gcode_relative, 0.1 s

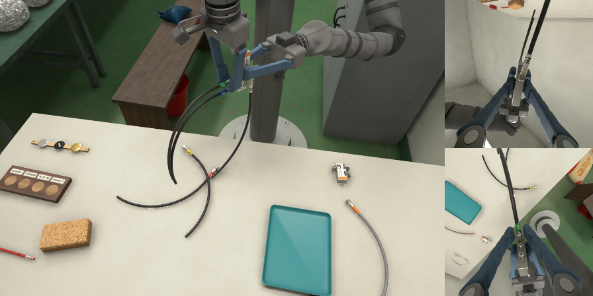R 666 -79 278, -4 4 -100, -65 -76 0, 21. L 632 -51 286, 75 -65 12, 66 75 2, 16. Camera 1228 13 753, -61 -13 -78, -16 99 -4

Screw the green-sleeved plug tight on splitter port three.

T2 G91 G1 X1.9 Y1.7 Z-1.8 A-10.0 B8.4 C-2.4 S0.2
